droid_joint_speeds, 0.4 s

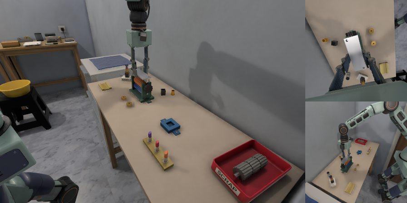R joints 20 43 33 83 -25 62 -51, 598 10 134, 0 0 -100, -93 37 0, 45. Torso joints 370. Base. Camera 95 -440 388, 68 50 -54, 60 -80 1

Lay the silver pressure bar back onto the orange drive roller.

[0.00, 0.01, -0.01, 0.00, 0.00, -0.01, 0.00, 0.74, 0.000, 0.000, 0.000, 0.000]
